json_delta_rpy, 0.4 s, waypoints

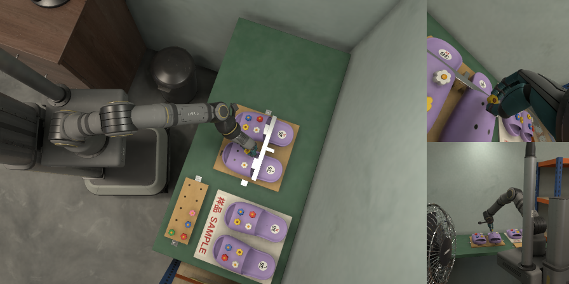R 637 -41 118, 14 -26 -95, 78 -56 27, 17, tips 12 23 104, 18 51 105, 3 52 105. Base. Camera 510 -187 1236, 0 15 -99, 100 0 0

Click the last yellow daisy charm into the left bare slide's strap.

{"arm": {"position": {"x": 4.9, "y": -5.7, "z": -19.0}, "rotation": {"roll": 0.0, "pitch": -0.3, "yaw": 0.3}, "grip": 0.02, "thumb": {"thumb_x": 0.7, "thumb_y": 12.2, "thumb_z": -3.5}, "index": {"index_x": -0.8, "index_y": -6.9, "index_z": -2.0}, "middle": {"middle_x": 0.3, "middle_y": -4.7, "middle_z": -1.8}}}
